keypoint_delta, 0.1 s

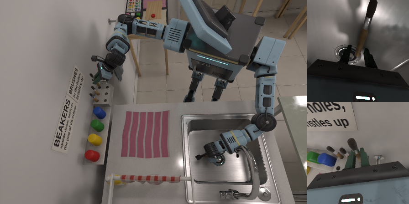R -428 790 552, -78 57 -27, -32 1 95, 15. L 254 1221 194, 18 98 2, -10 0 99, 38. Base. Camera 1975, -10 89 45, 99 11 0

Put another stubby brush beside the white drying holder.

R500501500498500504501500496 L500500500 B500500500
